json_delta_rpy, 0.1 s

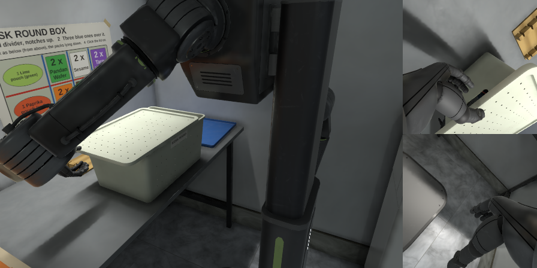R -39 -269 572, -21 0 -98, 98 0 -21, 81, tips 13 -10 103, 18 89 104, 3 90 105, -11 90 102, -24 88 86. L 508 153 919, 0 -100 -2, 0 -2 100, 39, tips 13 -13 105, 18 -65 105, 3 -65 105, -11 -66 102, -23 -67 92. Base. Camera -200 615 1317, 46 -79 -41, -87 -49 -3

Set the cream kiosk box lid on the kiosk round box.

{"left": {"position": {"x": -5.5, "y": 0.4, "z": -1.6}, "rotation": {"roll": 3.9, "pitch": -0.3, "yaw": -0.2}}}
